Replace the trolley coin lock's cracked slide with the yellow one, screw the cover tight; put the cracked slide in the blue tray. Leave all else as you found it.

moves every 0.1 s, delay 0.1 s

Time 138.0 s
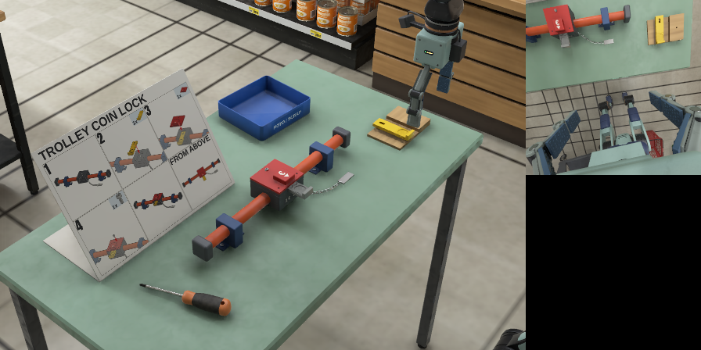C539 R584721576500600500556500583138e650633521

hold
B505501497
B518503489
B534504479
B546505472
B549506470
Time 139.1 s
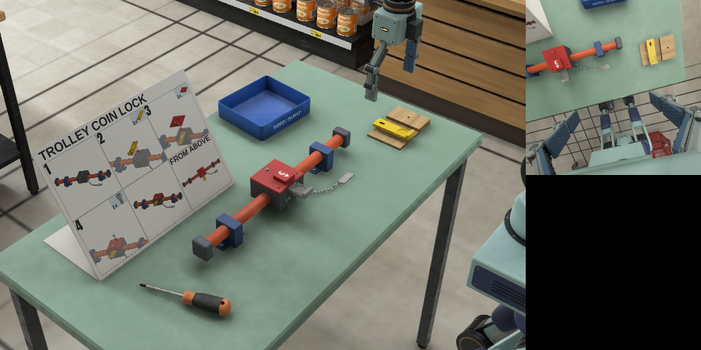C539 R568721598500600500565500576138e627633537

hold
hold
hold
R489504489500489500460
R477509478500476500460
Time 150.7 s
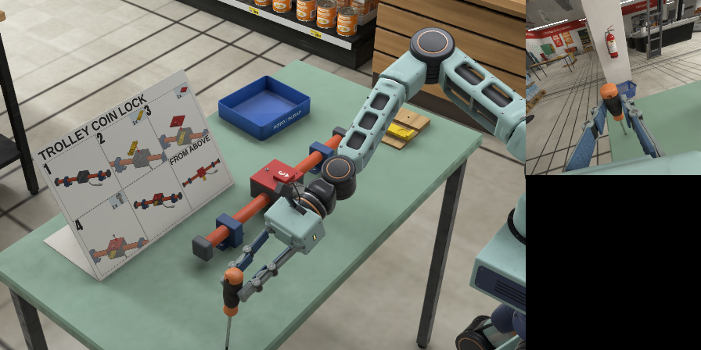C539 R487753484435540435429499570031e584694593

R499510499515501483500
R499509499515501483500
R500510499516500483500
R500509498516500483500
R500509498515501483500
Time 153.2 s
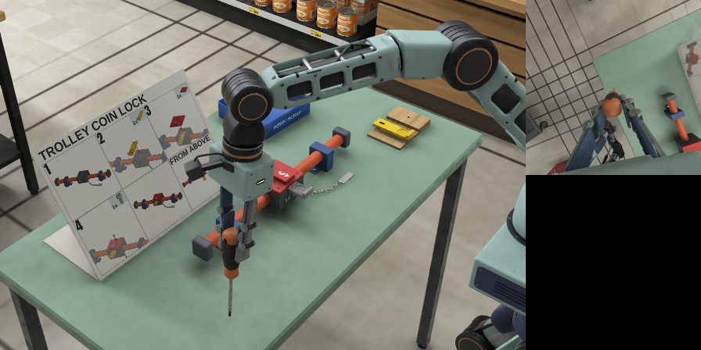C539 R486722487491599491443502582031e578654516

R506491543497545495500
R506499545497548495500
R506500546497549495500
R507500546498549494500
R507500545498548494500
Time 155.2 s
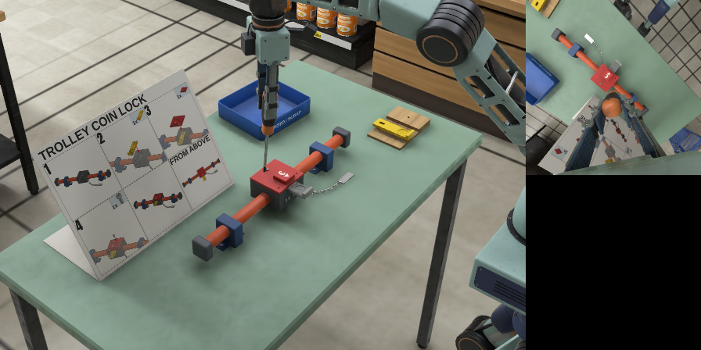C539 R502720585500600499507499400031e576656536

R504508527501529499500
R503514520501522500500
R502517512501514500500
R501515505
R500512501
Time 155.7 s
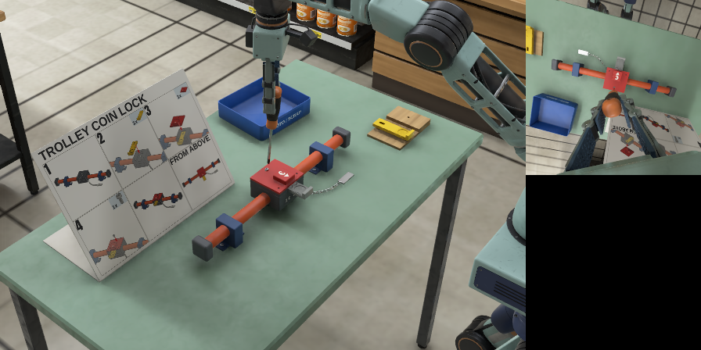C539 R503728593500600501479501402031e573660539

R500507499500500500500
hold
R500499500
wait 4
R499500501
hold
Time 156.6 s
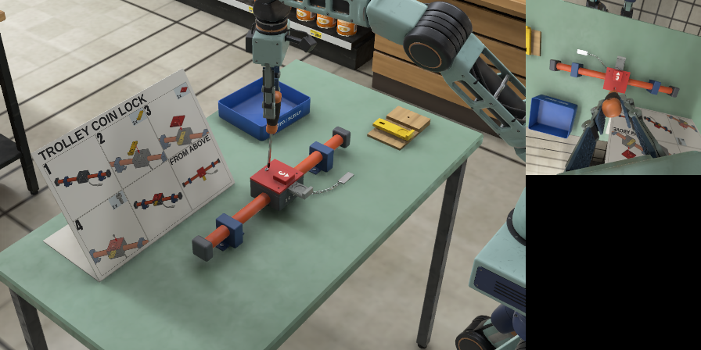C539 R503729593500600500479500402031e573660539

hold
hold
R499500499
R497502498499500500500
R498505498
R500508500500499500500
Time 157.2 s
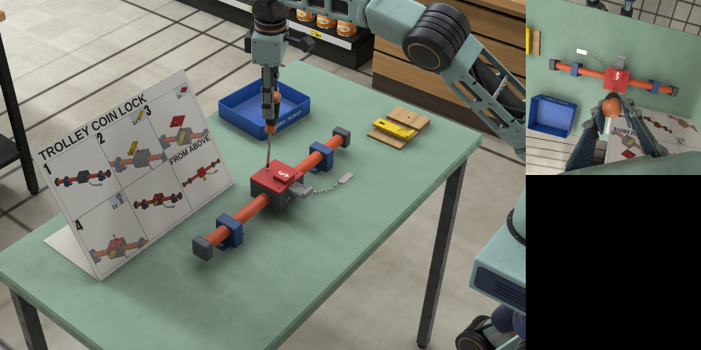C539 R502729593500600500479500402031e572661539

R500508500500496500500
R499508501500489499500
R498508502500470499500
R499508503500452500500
R499507503500443500500
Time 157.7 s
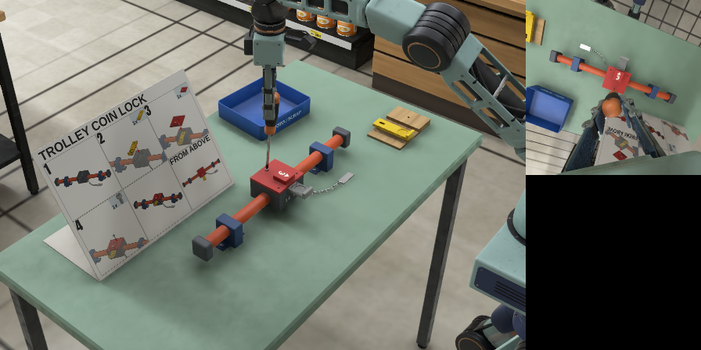C539 R502730593500600500510500400031e573660541

R498506501500442500500
R498506501499442500500
R498506501499442499500
R498505501499441499500
R498504500500442500500
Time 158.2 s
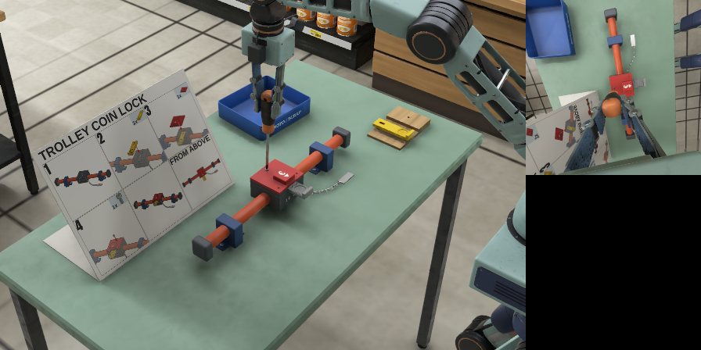C539 R501730594500600501596500471031e575660546

R498504500500442500500
R498504500500442500500
R498504500500441499500
R499504499500442500500
R499504499500442500500
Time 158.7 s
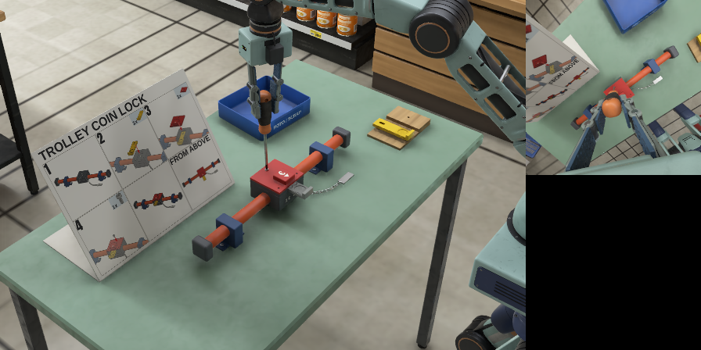C539 R500730594500600500570500571031e577660551

R499504498501442500500
R500504498501442500500
R500504499500443500500
R501504500500443500500e503498504
R501504499500442500500
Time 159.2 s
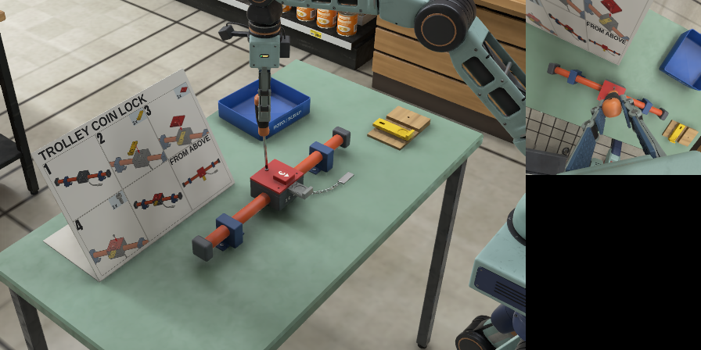C539 R500730592500600500481500598031e579659554

R501504499501442501500
R501504499501442501500
R502504500500442501500
R501504501500442501500
R501504501500441501500
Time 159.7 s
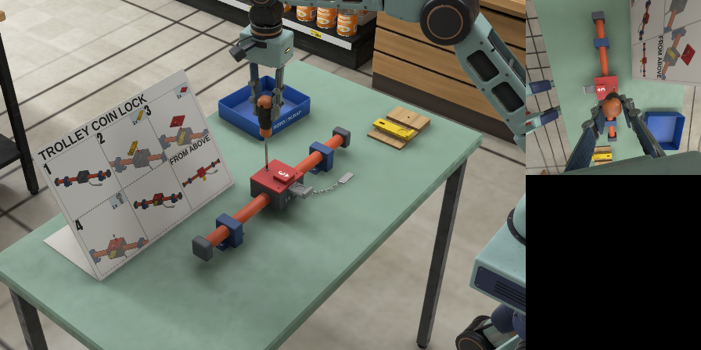C539 R501730592500600500402500520031e582658558

R501504501500445501500
R500504501500466501500
hold
R499504500
R499504500500499501500
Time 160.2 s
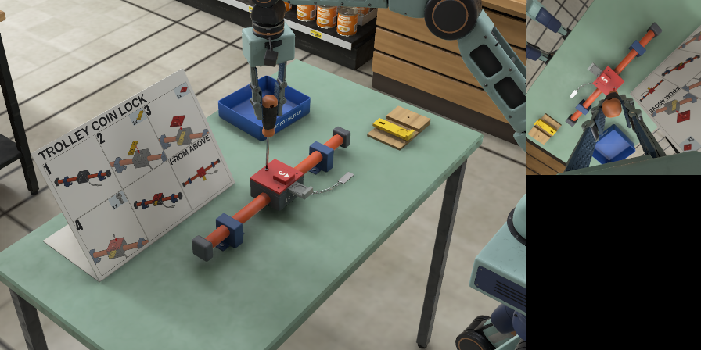C539 R502730592500600500405500469031e583658560

hold
hold
R499498500
R499493500500504500500
R499492500500524500500
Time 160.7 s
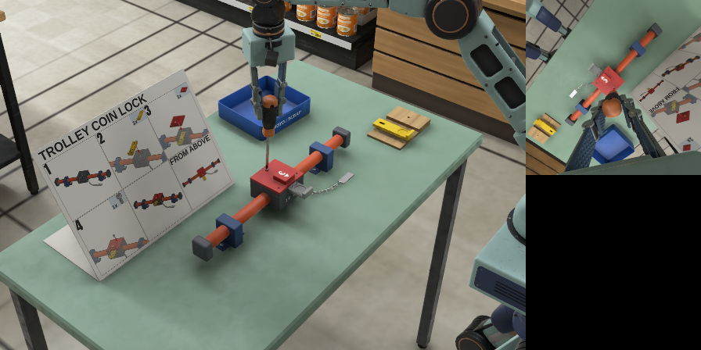C539 R502729592500600500404500471031e583658560

R499495500500545500500
R498499500499555500500
R497500500500557500500
R498500500500557500500
R498500500500556500500
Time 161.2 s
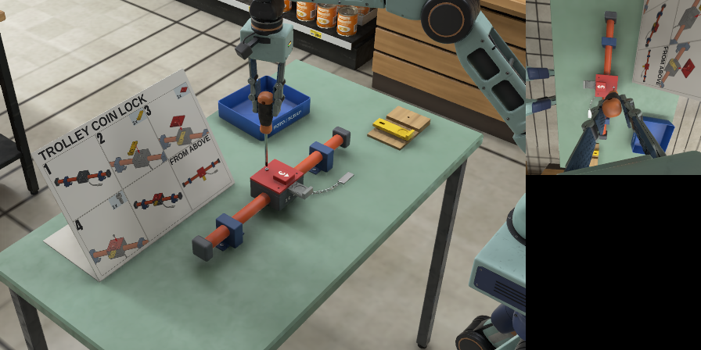C539 R501728592500600500415500553031e581658556

R498500501500557500500
R498500502499557499500
R499500503499557499500
R499500503500557500500
R500500502500558500500
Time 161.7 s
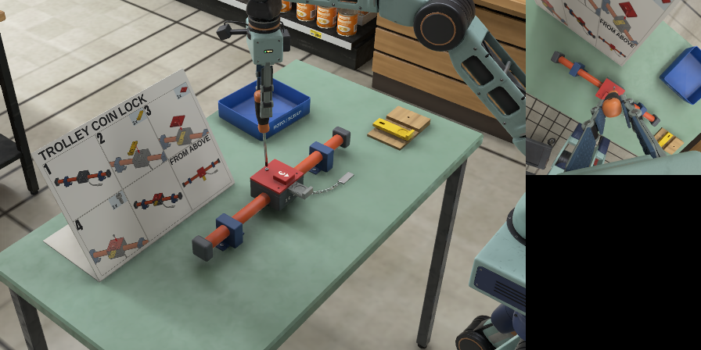C539 R500728593500600500505500600031e578659553

R500500502500557500500
R501500503500557500500
R501500502500557500500
R502499501500557500500
R502500501500557500500
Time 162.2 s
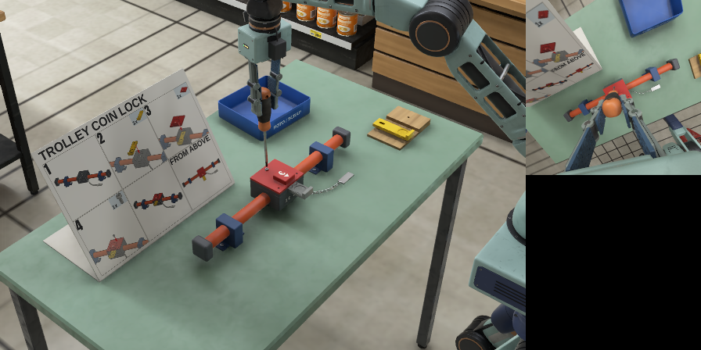C539 R500728594500600500590500543031e576660549

R503500501500557500500
R503500501500557500500
R503500500500557500500
R502501499499557500500
R502501498499557500500e494503489
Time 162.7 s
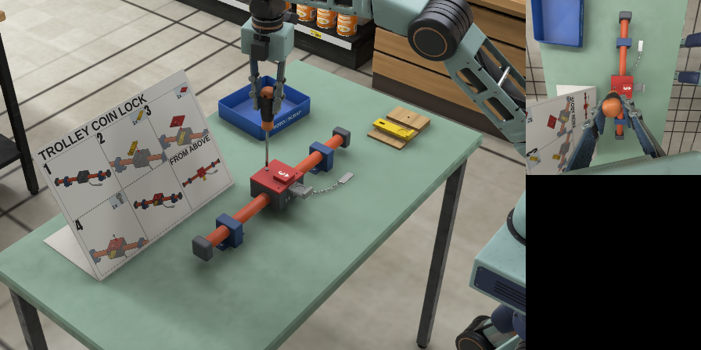C539 R502728594500600500581500441031e575659545

R502502499500553499500
R501501499500534499500
hold
hold
R500500499500500500500
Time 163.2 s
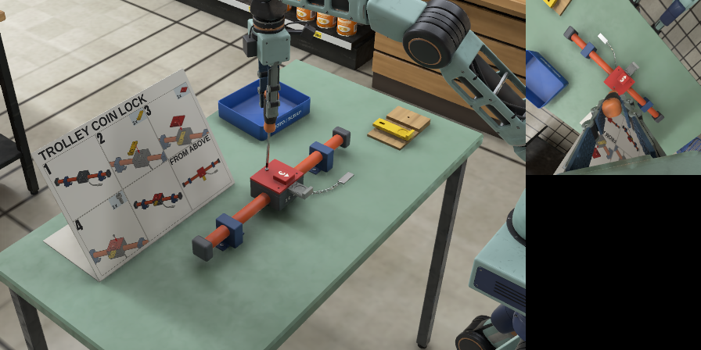C539 R502729594500600500532500405031e573661542

hold
hold
R500504500
R500507500
R500506499500496500500
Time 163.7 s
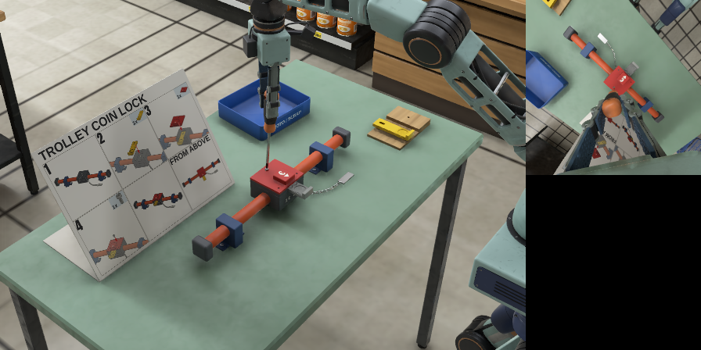C539 R502730594500600500532500405031e573660542

R500503499500491500500
R500503500500486500500
R499503501500482500500
R499503501499481500500
R499503501499481500500
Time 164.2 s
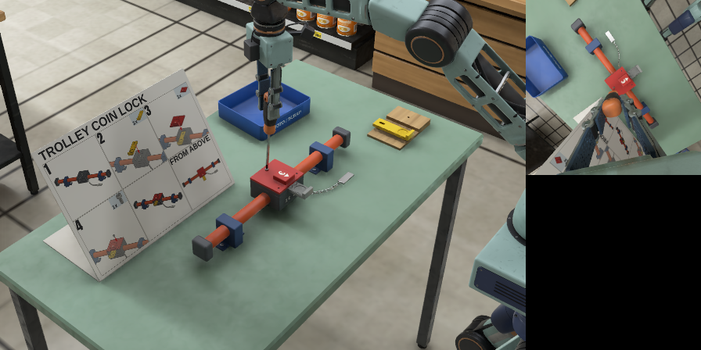C539 R502730594500600500555500416031e574660543

R500503501500481500500
R499503500500478500500
R499503501500465500500
R498503501500451500500
R498503501500445500500
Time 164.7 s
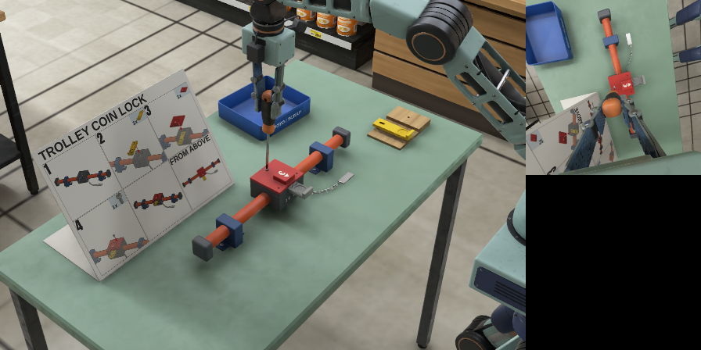C539 R502730594500600500587500451031e575660546

R497503500500443500500
R497503500500443500500
R497503500500443500500
R498503499500443500500
R498503499500446500500
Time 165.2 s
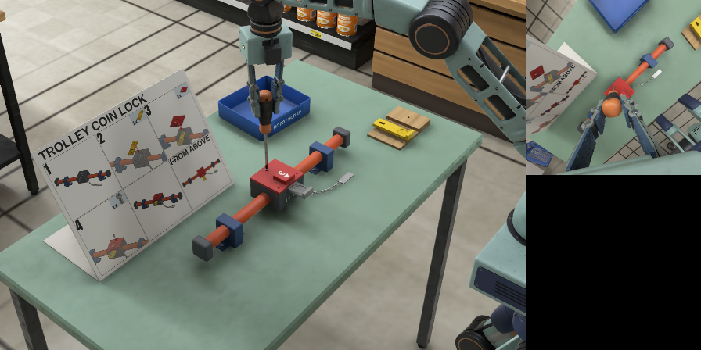C539 R500730594500600500581500559031e576660550

R499503499500458500500
R499503500499472500500
R500503500500480500500
R500503500500481500500
R500503499500481500500
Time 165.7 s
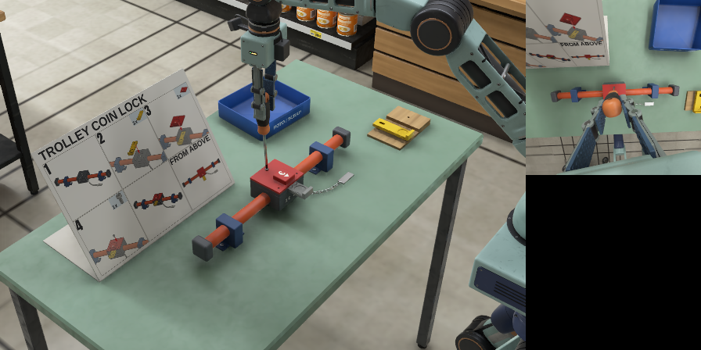C539 R500730593500600500541500591031e578660552

R499503500500478500500
R500503499500465500500
R500503498500452500500
R501503498500445500500
R501503499499446500500
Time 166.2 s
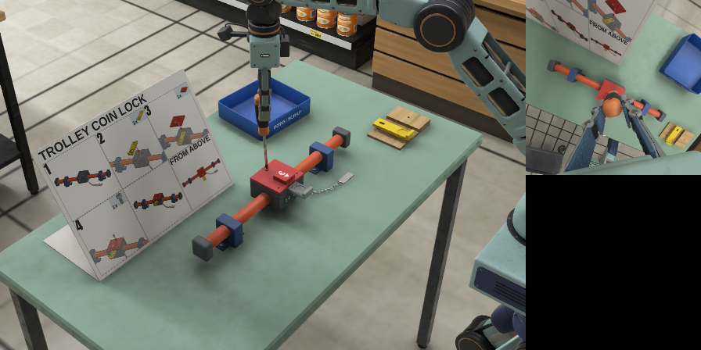C539 R500730592500600501468499595031e579659554

R501503500499458500500
R501503500499472500500
R500503499500479500500
R500503499500481500500
R501503500500481501500
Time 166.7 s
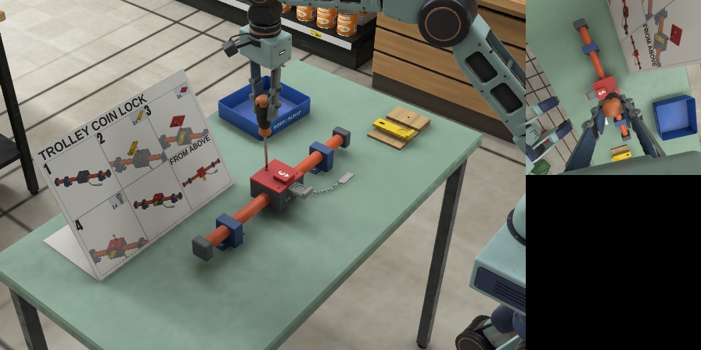C539 R500730592501600501423500564031e580659556

R501503501499478501500
R501503501499465500500
R501503500500454500500
R501503500500461500500
R501503500500473500500
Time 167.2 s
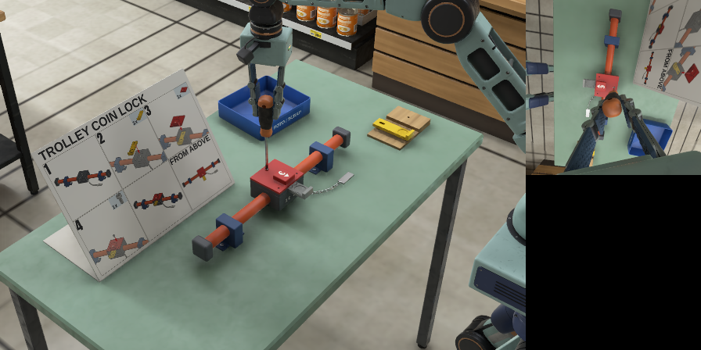C539 R501730592500600501401500513031e583658559

R500503501499479500500
R501503501499481500500
R500503501499481500500
R500503500500482501500
R500503500500489501500
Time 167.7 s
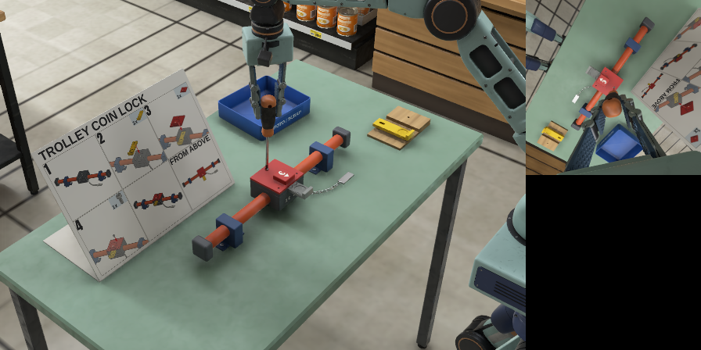C539 R502730592500600500403500475031e584659561

hold
R499503500499499500500
hold
hold
R500497500
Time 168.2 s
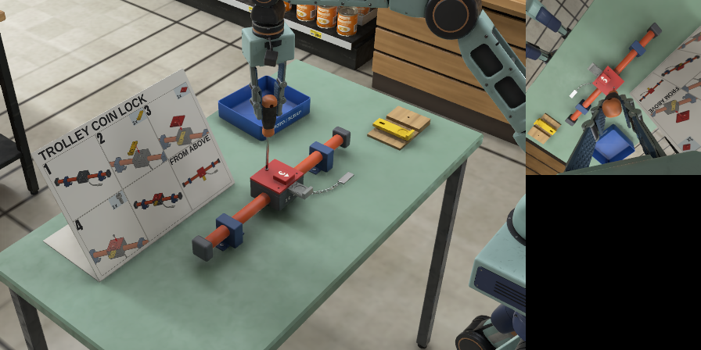C539 R502730592500600500405500469031e584658561

R499493500499503500500
R499492500500523500500
R499497501500545500500
R497499500500555500500
R498500501500556500500
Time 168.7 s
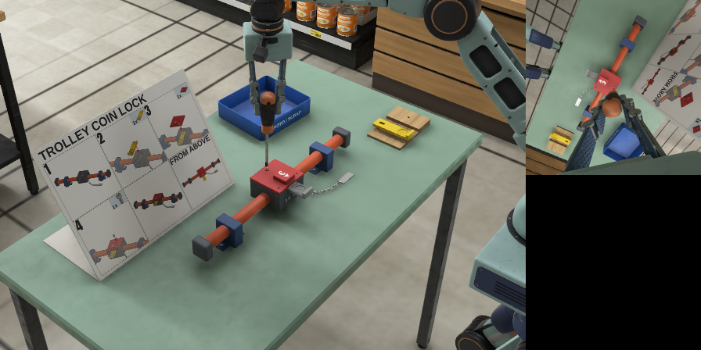C539 R501728592500600500403500523031e582659559

R498500501500557500500
R498500501500557500500
R498500501499557499500
R498500501499557500500
R499500502500557500500
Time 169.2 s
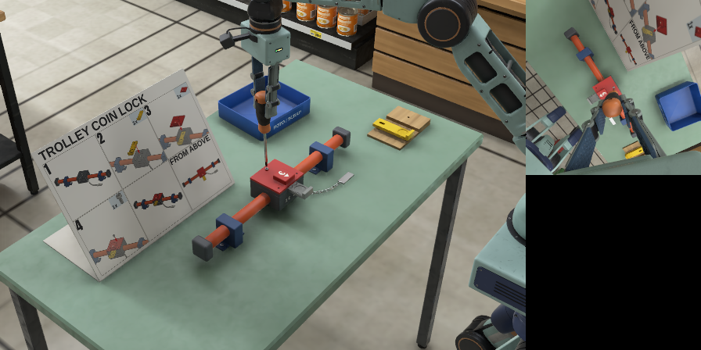C539 R500728592500600500474500596031e579659555

R500499503500557500500
R500500503500557500500
R501500503500557499500e494501491
R501500501500556500500
R501500501500556500500
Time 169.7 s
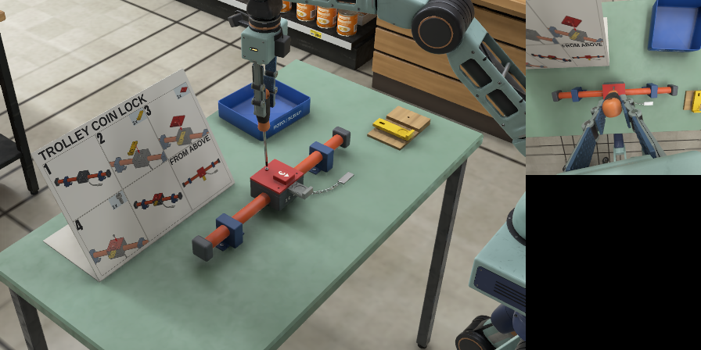C539 R500728594500600500572500570031e577659551

R502499502500558500500
R502500502499557500500
R502500500500557500500
R503500500500557500500
R503500499500557500500
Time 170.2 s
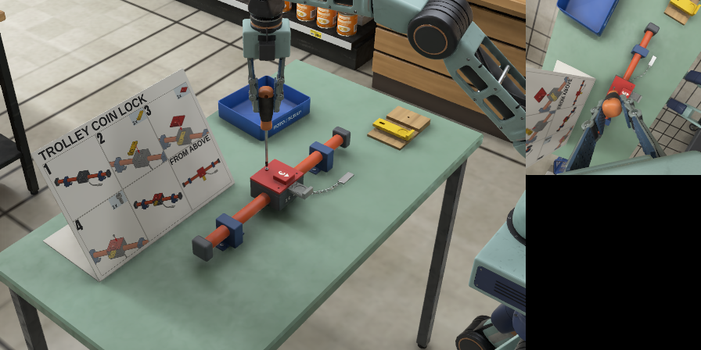C539 R501728594500600500598500480031e575659547

R502501499500557500500
R502501499500557500500
R502501499500552499500
R501500499500533500500
R500500499500512500500
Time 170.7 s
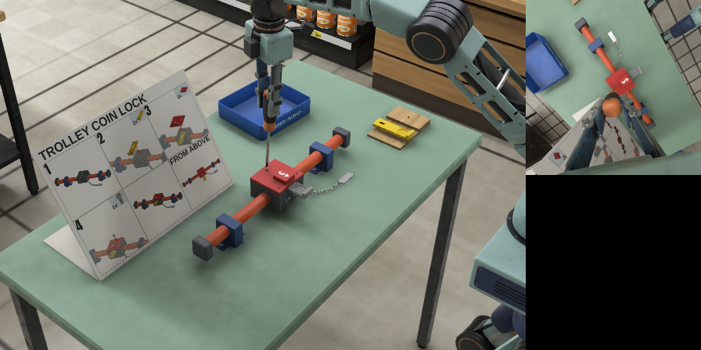C539 R502729594500600500536500407031e574659543

hold
hold
R500501500
R500503499
R500505499
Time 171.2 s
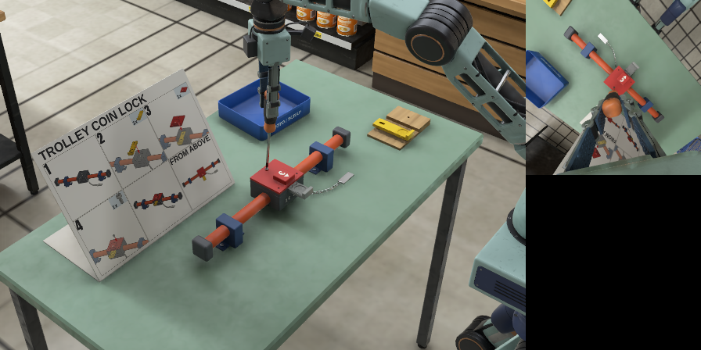C539 R502729593500600500532500405031e574659543

R500506500
R500505500500496500500
R500504501499489500500
R499504501499471500500
R498504501500453500500
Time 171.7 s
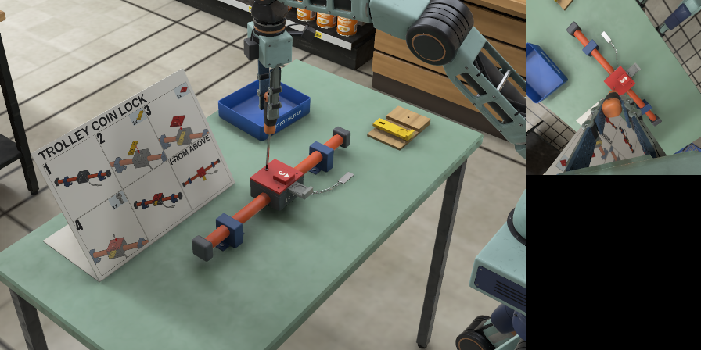C539 R502730594500600500551500414031e574659544

R498504501500444500500
R498504502500443500500
R498504501500444500500
R497504500500443500500
R497504500500442499500
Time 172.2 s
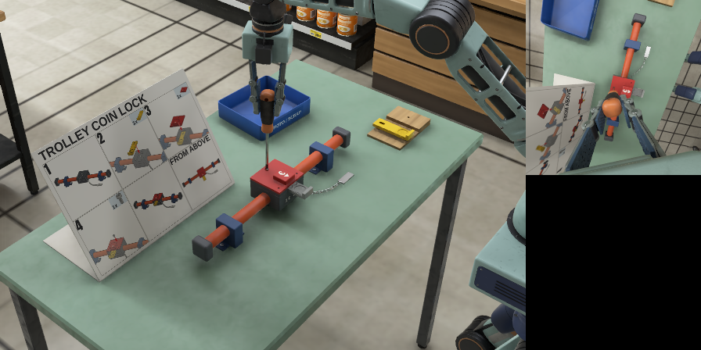C539 R501730594500600500600500501031e576659548

R497504500500443500500e500503506
R498504499500444500500
R498504498500443500500
R498504498500443500500
R499504498500443500500
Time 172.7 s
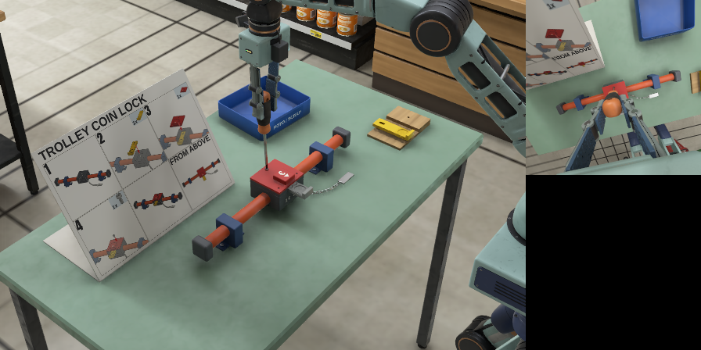C539 R500730593500600500549500587031e577660552

R500504498500443500500
R500504498500443500500
R501504499500443500500
R501504499500443500500
R501504499500443500500
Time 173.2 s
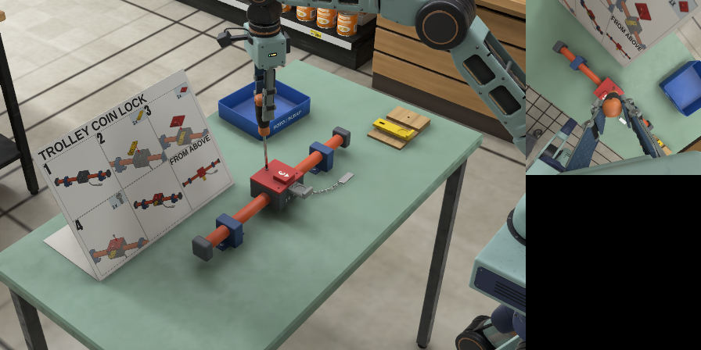C539 R500730592500600500448500586031e580659555

R502504499500443500500
R502504500500442500500
R502504500500443500500
R502504501500444500500
R502504501500447500500
